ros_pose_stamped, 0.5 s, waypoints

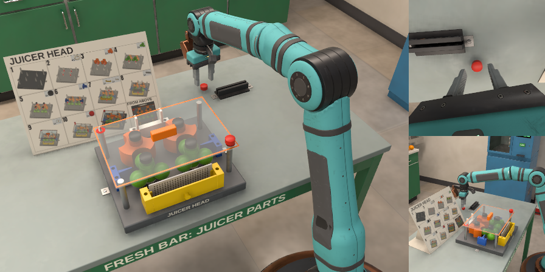R 821 28 44, 0 0 -100, -13 99 0, 49. Base. Camera -252 559 884, 66 -32 -68, -45 -89 -1
pose: {position: {x: 0.8215, y: 0.0276, z: 0.0443}, orientation: {x: 0.063, y: -0.998, z: 0.000, w: 0.000}}
gripper: {position: 0.0491}
base: {forward: 0.0000, left: 0.0000, turn_left: 0.000}

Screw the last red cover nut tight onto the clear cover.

pose: {position: {x: 0.8204, y: 0.0285, z: 0.0181}, orientation: {x: 0.069, y: -0.998, z: 0.000, w: -0.001}}
base: {forward: 0.0001, left: 0.0000, turn_left: 0.000}
